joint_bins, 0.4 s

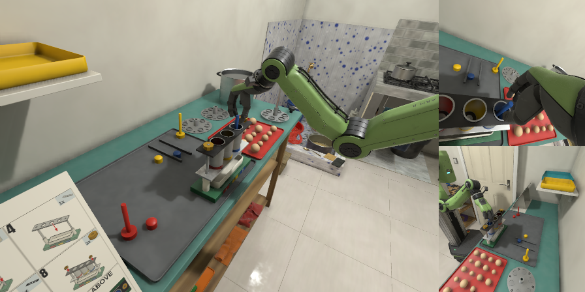R joints 34 25 96 -98 34, 597 -373 219, 4 -2 -100, 75 -66 4, 29, tips 15 25 125, 24 69 126, 6 69 126, -10 41 66. Torso joints 766. Base. Camera 481 309 545, 20 -81 -55, -95 -29 7

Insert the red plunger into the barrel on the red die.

142 130 132 111 122 77 128 128 128 128 128 128 128 128 128 128 128 128 128 128 128 128
